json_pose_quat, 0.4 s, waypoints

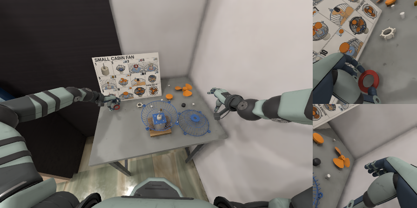R 502 -278 170, 39 -7 -92, 91 17 37, 81, tips 13 -10 103, 18 89 104, 3 89 105, -11 90 102. L 570 275 24, -14 -25 -96, -89 46 1, 23, tips 14 -14 91, 14 -62 92, 5 -37 53, -8 -36 47. Base. Camera 133 3 559, 66 1 -75, 2 -100 0
{"right": {"position": [0.502, -0.278, 0.170], "rotation": [0.172, 0.637, 0.744, 0.103], "gripper": 0.081, "thumb": [0.013, -0.010, 0.103], "index": [0.018, 0.089, 0.104], "middle": [0.003, 0.089, 0.105], "ring": [-0.011, 0.090, 0.102]}, "left": {"position": [0.570, 0.275, 0.024], "rotation": [0.124, 0.517, -0.844, 0.071], "gripper": 0.023, "thumb": [0.014, -0.014, 0.091], "index": [0.014, -0.062, 0.092], "middle": [0.005, -0.037, 0.053], "ring": [-0.008, -0.036, 0.047]}, "base": [0.000, 0.000, 0.000]}

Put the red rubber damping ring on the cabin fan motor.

{"right": {"position": [0.501, -0.278, 0.170]}, "left": {"position": [0.562, 0.215, 0.104], "rotation": [0.129, 0.451, -0.881, 0.062], "gripper": 0.008, "thumb": [0.014, -0.024, 0.088], "index": [0.016, -0.051, 0.088], "middle": [0.005, -0.038, 0.053], "ring": [-0.008, -0.035, 0.048]}}
